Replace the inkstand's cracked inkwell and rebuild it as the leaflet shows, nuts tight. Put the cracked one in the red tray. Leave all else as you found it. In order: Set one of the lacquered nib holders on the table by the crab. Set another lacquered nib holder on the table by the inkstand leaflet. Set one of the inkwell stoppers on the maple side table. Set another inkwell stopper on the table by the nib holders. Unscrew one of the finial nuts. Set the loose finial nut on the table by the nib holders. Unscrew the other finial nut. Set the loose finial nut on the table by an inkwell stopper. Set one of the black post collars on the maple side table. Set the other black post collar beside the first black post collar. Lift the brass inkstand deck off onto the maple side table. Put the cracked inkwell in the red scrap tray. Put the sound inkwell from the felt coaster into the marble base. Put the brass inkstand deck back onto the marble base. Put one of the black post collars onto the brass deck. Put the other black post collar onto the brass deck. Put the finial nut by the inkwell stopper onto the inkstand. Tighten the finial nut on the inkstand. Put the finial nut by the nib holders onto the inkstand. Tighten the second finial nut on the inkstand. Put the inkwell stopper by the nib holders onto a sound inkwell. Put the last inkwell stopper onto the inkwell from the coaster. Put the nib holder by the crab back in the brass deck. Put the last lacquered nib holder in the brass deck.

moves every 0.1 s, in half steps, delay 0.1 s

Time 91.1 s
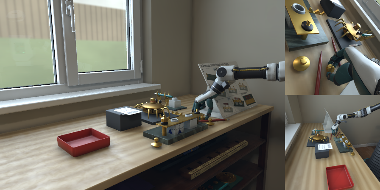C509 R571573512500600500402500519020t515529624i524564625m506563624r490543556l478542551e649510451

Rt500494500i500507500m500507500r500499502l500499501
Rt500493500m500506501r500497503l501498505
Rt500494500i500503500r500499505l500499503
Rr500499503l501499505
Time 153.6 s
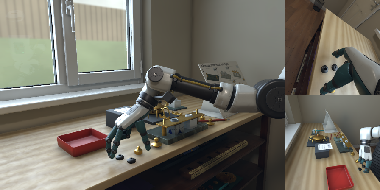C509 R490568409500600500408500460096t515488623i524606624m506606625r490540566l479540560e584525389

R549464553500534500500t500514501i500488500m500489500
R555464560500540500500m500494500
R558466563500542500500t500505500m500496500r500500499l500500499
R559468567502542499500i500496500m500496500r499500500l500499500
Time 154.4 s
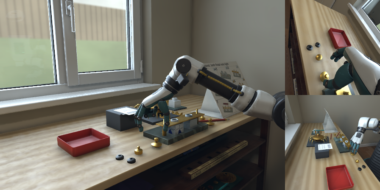C509 R510557432499600500400499508065t515507624i524587625m506588626r490540566l479539560e600536396

R559474567502542499500t500506500i500496500m500496499r500500498l500501499
R561476567502540499500t500497500i500501500m500499500r500500501l501500501
R561476567499540498500i500501500
R561478567500540500500
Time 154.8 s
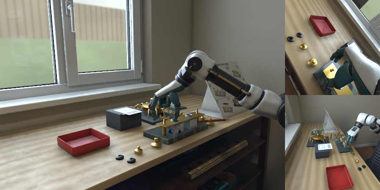C509 R522552445499600500407499536057t515512625i524584625m506585625r490540565l479539559e608538404

R559480567500542500500
R558484565500542500500t500499500
R553494559500538500500
R544504549501530498500
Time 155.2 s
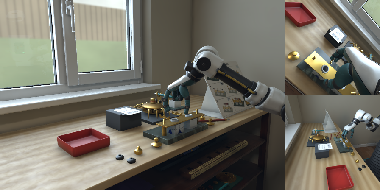C509 R533549459499600500421499561062t515508624i524585625m506586625r490540566l479539560e617538414

R528506528501518498500
hold
R501496498500502500500
hold
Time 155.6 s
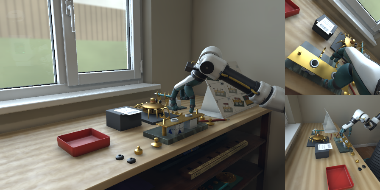C509 R540550466500600500431500572062t515508625i524585625m506586625r490540566l479539560e622537418

hold
R499516498
R499534498
R499544496
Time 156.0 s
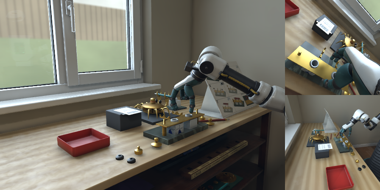C509 R539551466500600500431500572062t515508625i524585625m506586625r490540566l479539560e622537418

R499536496
R499532498
R502526499
R501514498
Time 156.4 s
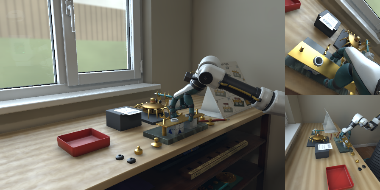C509 R539560466500600500431500572062t515508625i524585625m506586625r490540566l479539560e623539415

R501504498
hold
Rt500506500i500494500m500494500
Rt500512500i500488500m500488500
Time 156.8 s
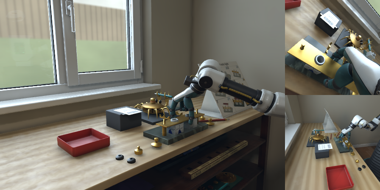C509 R539562466500600500431500572062t515508625i524585625m506586625r490540566l479539560e624539415

Ri500488500m501488500
Rt500510500i500489500m501489500
Rt500499500i500499500m500499500
Rt500507499i499496499m499498499r500500499l500500499
